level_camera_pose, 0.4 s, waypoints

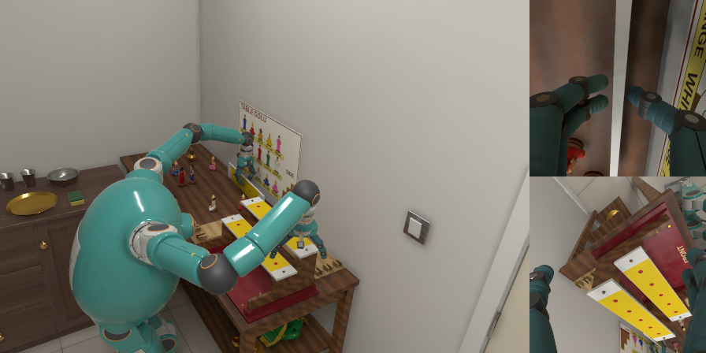R 139 742 979, 2 98 22, -100 1 4, 126, tips 0 -75 145, 12 75 146, -12 74 146. L -48 991 1893, 0 100 1, 88 -1 47, 18, tips 0 18 145, 12 -17 146, -12 -17 146. Base. Camera 1907, 2 45 89, 100 -5 0
R535686495502598522400501504126t500500500i500500500m500500500 L488748723500600501588499547018t500500500i500500500m500500500 B500500500

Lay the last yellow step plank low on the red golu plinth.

Rt500499500 L488748723500600501588499547005t500493500i500506500m500508500
